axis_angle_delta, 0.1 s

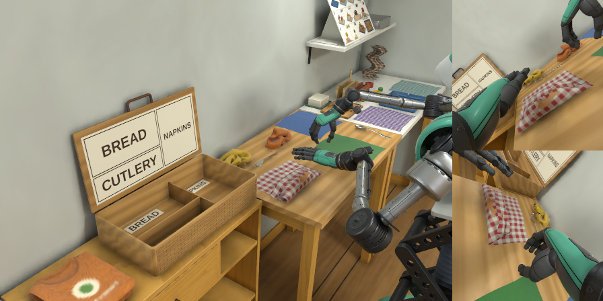R 576 -190 909, 2 1 -100, 69 72 3, 35, tips 15 22 124, 21 72 125, 4 72 125, -13 72 121, -27 75 109. L 491 51 901, 46 -5 -89, -88 9 -46, 30, tips 60 -102 75, 27 -142 99, 4 -153 103, -17 -143 99, -39 -119 89. Base. Camera -87 1342 1712, 54 -70 -46, -80 -61 0

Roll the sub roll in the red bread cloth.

right gripper: 3.6; thumb: 0.0 0.0 0.1; middle: 0.0 0.0 0.0; ring: 0.0 0.0 0.0; little: -0.1 0.0 0.0
left position: 0.1 0.0 -0.8; rotation: -0.15 -0.79 0.60 0.4; gripper: 3.0; thumb: -0.4 -0.2 0.0; index: 0.0 -0.1 -0.2; middle: 0.0 0.0 0.0; ring: 0.0 -0.1 -0.2; little: 0.0 -0.4 -0.5
base: 0.0 0.0 0.0
